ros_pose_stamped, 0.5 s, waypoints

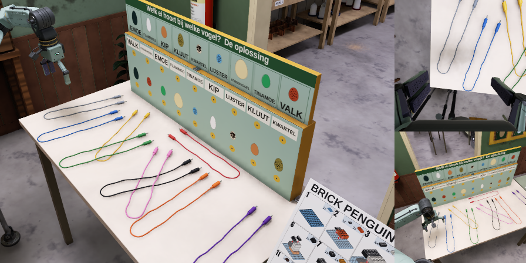R 545 34 197, 4 2 -100, 50 -87 0, 120. Base. Camera 651 -1459 922, 24 78 -58, 95 -30 0
pose: {position: {x: 0.5450, y: 0.0336, z: 0.1969}, orientation: {x: -0.966, y: -0.257, z: -0.023, w: 0.005}}
gripper: {position: 0.1199}
base: {forward: 0.0000, left: 0.0000, turn_left: 0.000}

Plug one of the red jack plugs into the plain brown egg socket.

pose: {position: {x: 0.5450, y: 0.0333, z: 0.1969}, orientation: {x: -0.966, y: -0.257, z: -0.022, w: 0.006}}
base: {forward: 0.0223, left: -0.0536, turn_left: 0.035}
